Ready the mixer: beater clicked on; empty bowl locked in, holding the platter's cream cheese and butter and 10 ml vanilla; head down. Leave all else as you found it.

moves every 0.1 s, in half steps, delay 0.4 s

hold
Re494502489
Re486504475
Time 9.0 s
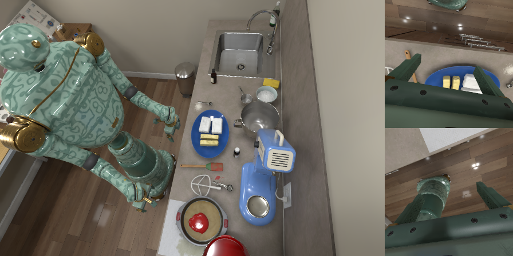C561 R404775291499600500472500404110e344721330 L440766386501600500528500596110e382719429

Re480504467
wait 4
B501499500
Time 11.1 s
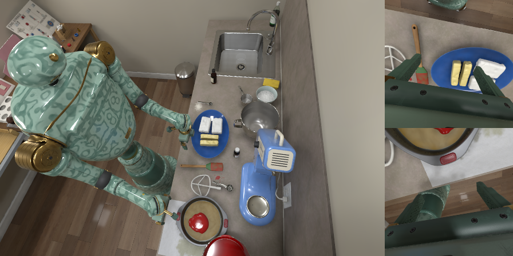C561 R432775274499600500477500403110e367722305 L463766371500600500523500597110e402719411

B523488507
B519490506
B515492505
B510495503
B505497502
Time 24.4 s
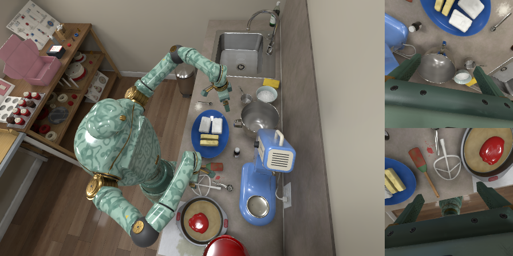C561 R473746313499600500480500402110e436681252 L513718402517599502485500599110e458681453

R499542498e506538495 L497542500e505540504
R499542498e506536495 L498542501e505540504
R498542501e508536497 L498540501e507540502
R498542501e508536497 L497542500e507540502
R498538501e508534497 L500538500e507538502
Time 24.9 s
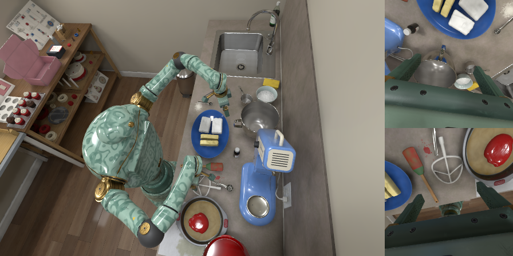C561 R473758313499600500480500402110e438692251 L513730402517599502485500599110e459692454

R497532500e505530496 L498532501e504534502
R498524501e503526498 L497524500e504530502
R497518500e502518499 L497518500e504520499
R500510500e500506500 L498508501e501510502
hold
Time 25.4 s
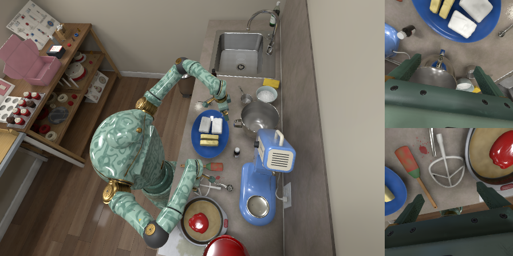C561 R473768313499600500480500402110e440701250 L513741402517599502485500599110e460702455

R497500500
hold
L499502498
hold
R507508500500500497460
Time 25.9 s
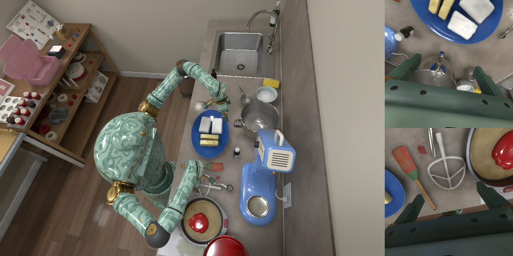C561 R472770313499600500480500402110e440703250 L513743402517599502485500599110e460705456

R535530493
R563554490500500500460 L500500500
R575564486500500500460
R570564487500500500473
R557564489500500497500
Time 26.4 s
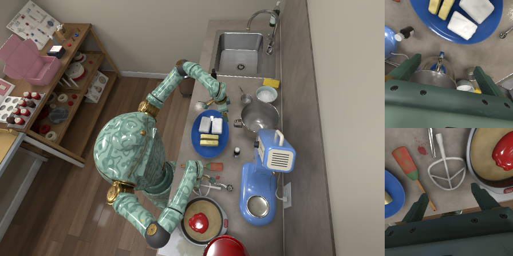C561 R475773313501600500480500402070e441705250 L513743402517599502485500599110e460705456

R542566493
R531564494
R522560496
R512546499
R503534500
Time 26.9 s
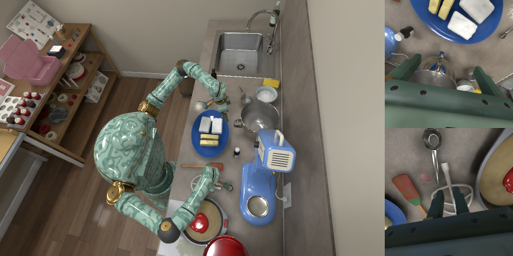C561 R492790309500600500480500402022e448719254 L513743402517599502485500599110e460705456

R500528500
R500524500
R500514500
hold
R500502500
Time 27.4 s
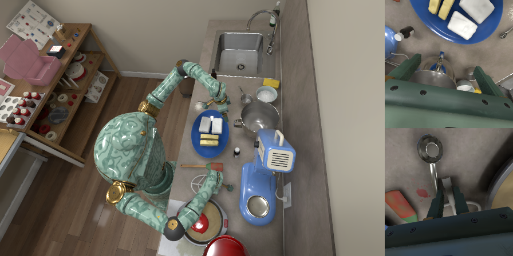C561 R495802309501600500480500402022e451726255 L513743402517599502485500599110e460705456

hold
hold
hold
hold
R500498497
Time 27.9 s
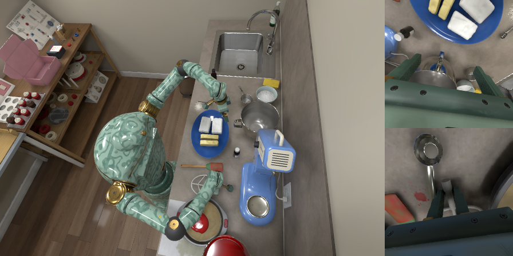C561 R495804309501600500480500402022e451728255 L513743402517599502485500599110e460705456

hold
hold
R498500501500500500478
hold
hold
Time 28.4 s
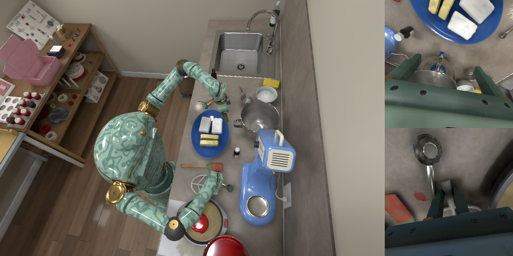C561 R495804309501600500480500402022e451728255 L513743402517599502485500599110e460705456

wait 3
R500486500
R500474503
R501466514
R502460526
R501432522
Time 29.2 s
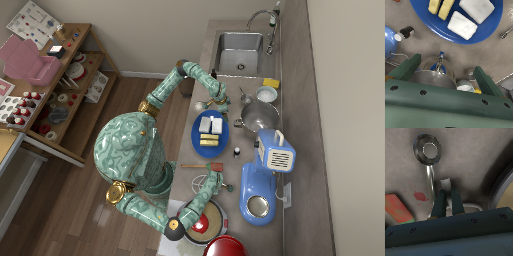C561 R495804309501600500480500402012e451727255 L513743402517599502485500599110e460705456

R500404510
R502396499496498498500
R507402492491494492500
R517408487483490481500
R527410477475484471500
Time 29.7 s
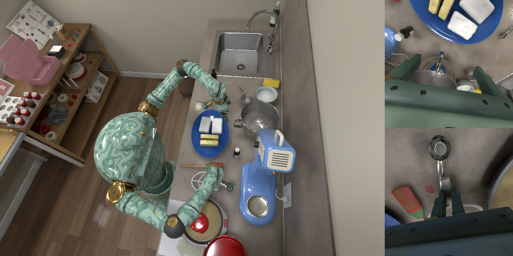C561 R496791313501600500480500402012e450718257 L513743402517599502485500599110e460705456

R535414466468480461500
R538416461464478457500
R541418461462476454500
R540418464462476454500
R539418465463476455500
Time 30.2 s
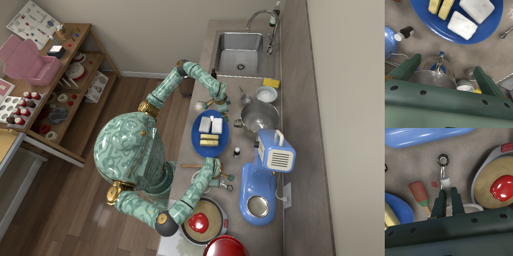C561 R500766309519597487488489401012e445703259 L513743402517599502485500599110e460705456

R539414465462476456500
R537414466460476455500
R539414468462476454500
R537414469462476454500
R537412469463476455500
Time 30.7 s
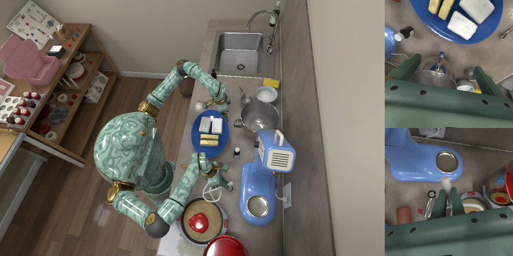C561 R512744299561572466499458409012e439695256 L513743402517599502485500599110e460705456

R541418474467478457500
R546428478472478461500
R555444480479480469500
R562456483486482478500e502518489
R570468487492484483500e508512501
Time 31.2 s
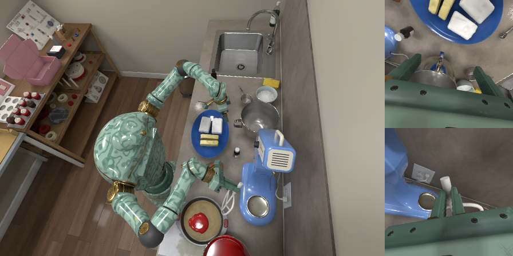C561 R522722290590528465494431428012e435698248 L513743402517599502485500599110e460705456

R570476489496486485500e515514506
R544486494
R515496496
R500498500
hold
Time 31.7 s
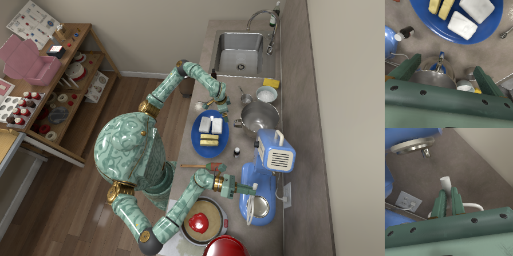C561 R539710286598502479488423437012e436703245 L513743402517599502485500599110e460705456

hold
hold
R518508511
R537518522
R546526528
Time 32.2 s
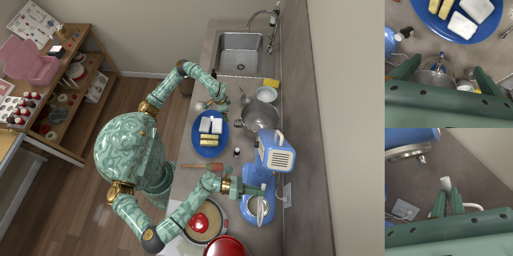C561 R543709285598500481487424437012e437703246 L513743402517599502485500599110e460705456

R543522527
R529508525
R515494523
R505490516
hold
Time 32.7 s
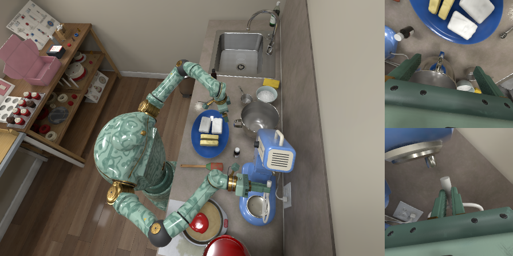C561 R552714290598500481487424437012e444707253 L513743402517599502485500599110e460705456

R498498501
hold
R498498501
R500494507
R500490513e503490513
R501486514
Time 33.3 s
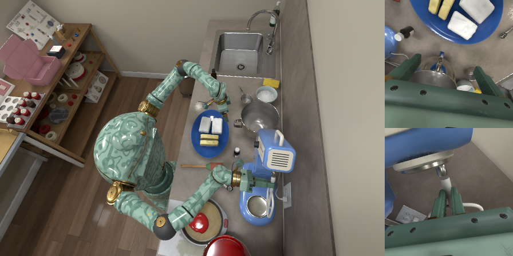C561 R554713293598500481487424437012e446707256 L513743402517599502485500599110e460705456

R501484517
R501480522
R501476524
R501476524
hold
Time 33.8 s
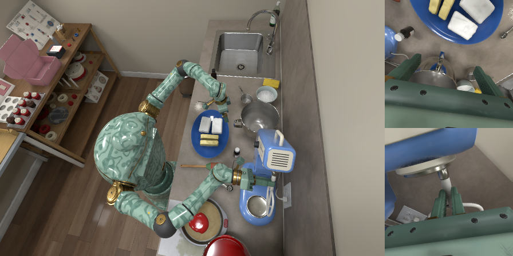C561 R554713294598501480488423437012e446706259 L513743401517599503485500599110e460705456

R497486510499496496500
R494494499
R494500495
R494502499
R496502498
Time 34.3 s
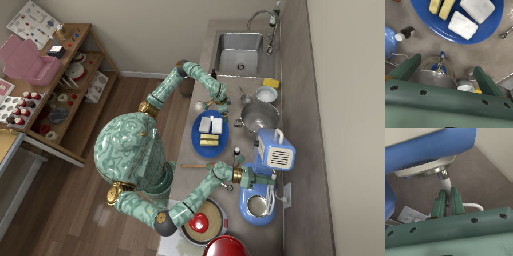C561 R555712295598502480488423437012e447705260 L513743401517599503485500599110e460705456

hold
hold
hold
hold
hold
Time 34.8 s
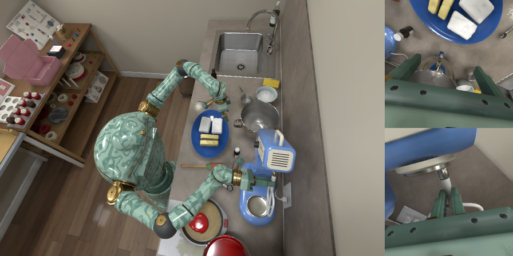C561 R555713294598500481488424437012e446707257 L513743402517599502485500599110e460705456

hold
R496496498
hold
hold
hold
R501498502
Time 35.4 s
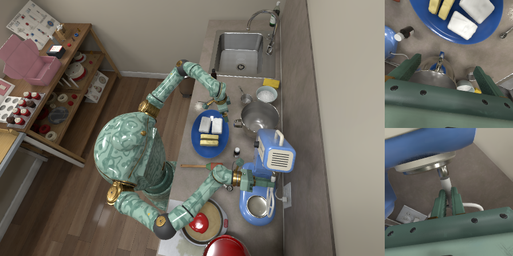C561 R554713294598500481488423437012e446707256 L513743402517599502485500599110e460705456

R502498503
R502494506
R501488512
R499486516
R500482520
R501476524e501488514
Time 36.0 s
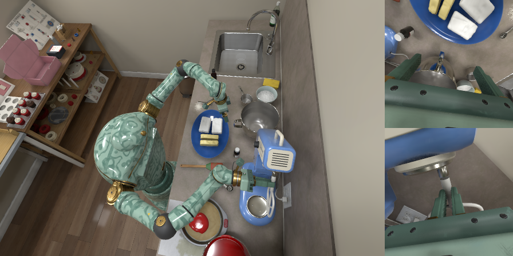C561 R555713294598500481488423437012e446707257 L513743402517599502485500599110e460705456

R501472527e501484517
R501472527
hold
hold
hold
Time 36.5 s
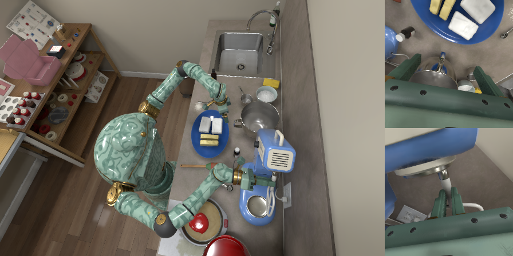C561 R555712295598502480489423437012e446705260 L513743401517599503485500599110e460705455

R498488507
R496494501
R495500494
R495502496
R495502496
